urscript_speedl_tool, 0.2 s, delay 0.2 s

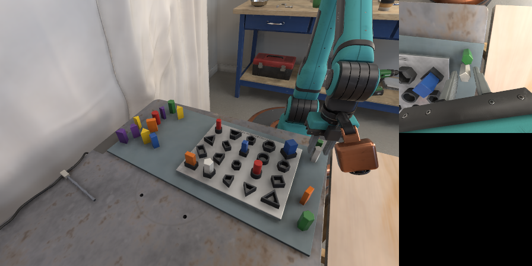R 333 455 425, 0 100 0, 98 0 -22, 32. Camera 1244, -4 65 75, 100 6 0

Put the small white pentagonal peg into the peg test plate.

speedl(in_tool([0.000, 0.000, 0.000, 0.00, 0.00, 0.00]), a=5)
rq_move(179)
